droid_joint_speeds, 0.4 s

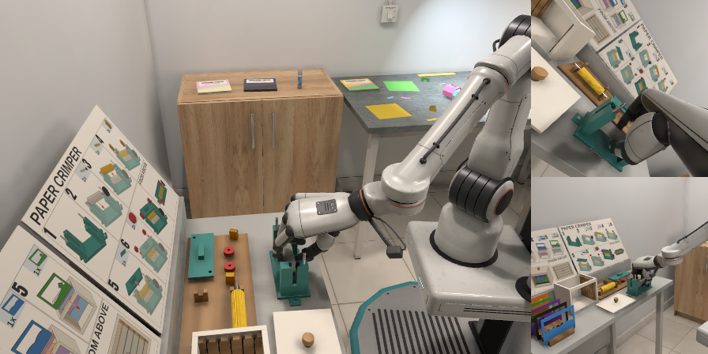R joints -41 -10 137 -96 42 83, 523 206 47, 36 -21 -91, 93 18 32, 10, tips 21 44 177, 22 88 178, 10 64 89, -14 61 80, -31 59 72. Torso joints 302. Base. Camera 511 891 678, 8 -85 -53, -100 -9 -1

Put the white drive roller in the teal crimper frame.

[0.00, -0.15, -0.16, 0.40, 0.06, -0.52, 0.88, 0.000, -0.020, 0.001, 0.000, 0.018, 0.002, 0.000, -0.001, 0.004, 0.000, 0.000, 0.000, -0.001, -0.001, 0.003, 0.000, 0.000, 0.000, 0.000]
